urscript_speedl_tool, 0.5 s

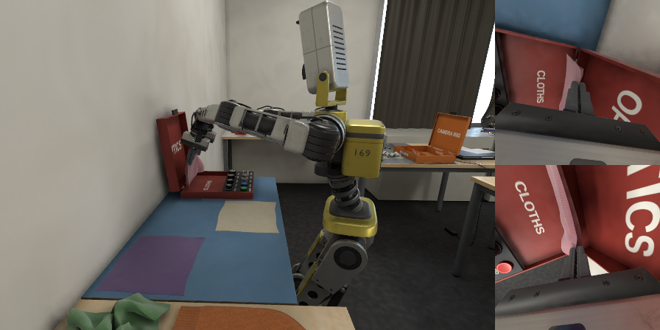R -245 318 1315, -34 94 2, -94 -34 4, 2. L -253 318 1136, -34 94 1, -94 -34 4, 2. Base. Camera 466, 0 28 96, 100 0 0

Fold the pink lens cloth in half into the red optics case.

speedl(in_tool([0.000, -0.045, 0.048, 0.00, 0.00, 0.00]), a=5) # right
rq_move(255) # right
speedl(in_tool([0.001, -0.046, 0.047, 0.00, 0.00, 0.00]), a=5) # left
rq_move(246) # left
set_base([0.000, 0.000, 0.000])
